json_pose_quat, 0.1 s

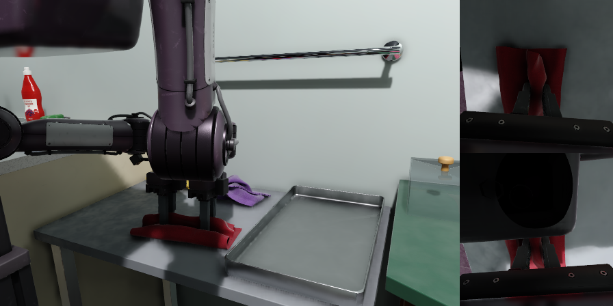R 374 -44 744, -16 -1 -99, 99 7 -16, 18. L 366 67 746, -16 -1 -99, 99 6 -16, 18. Base. Camera -257 -432 1104, 86 44 -25, 44 -90 -4
{"right": {"position": [0.374, -0.044, 0.744], "rotation": [0.055, -0.681, -0.728, 0.057], "gripper": 0.018}, "left": {"position": [0.366, 0.067, 0.746], "rotation": [0.055, -0.682, -0.727, 0.058], "gripper": 0.018}, "base": [0.000, 0.000, 0.000]}

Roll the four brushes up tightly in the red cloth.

{"right": {"position": [0.373, -0.045, 0.740], "rotation": [0.055, -0.681, -0.728, 0.059], "gripper": 0.014}, "left": {"position": [0.365, 0.068, 0.738], "gripper": 0.014}}
